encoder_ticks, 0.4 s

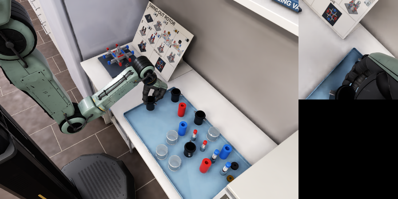R joints 7 -1 117 3 -97 -11, 481 -24 101, -30 -4 -95, 95 7 -30, 40, tips 20 25 149, 31 84 150, 8 85 150, -14 52 67. Torso joints 684. Base. Camera 91 -565 949, 36 51 -79, 81 -59 -2
2129,2041,3377,2084,946,1923,40,20,25,149,31,84,150,8,85,150,-14,52,67,684,0,0,2048

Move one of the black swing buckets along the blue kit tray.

2126,2038,3366,2087,964,1927,25,21,39,146,30,77,149,8,77,148,-14,52,67,684,0,0,2048
